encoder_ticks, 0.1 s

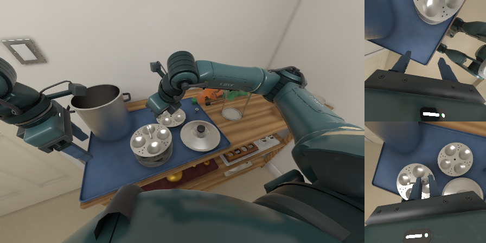R joints 84 40 -74 125 -113 84 52, 445 -72 195, 46 26 -85, 50 -86 1, 17. L joints 87 49 -70 121 -82 97 -2, 380 150 198, 4 -14 -99, -97 -25 0, 70. Torso joints 408. Base. Camera 105 -30 479, 66 -26 -70, -37 -93 0
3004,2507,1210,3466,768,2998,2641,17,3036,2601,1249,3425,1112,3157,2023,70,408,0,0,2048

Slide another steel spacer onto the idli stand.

3025,2462,1207,3507,775,3029,2705,0,3040,2600,1252,3423,1117,3160,2024,70,405,0,0,2048
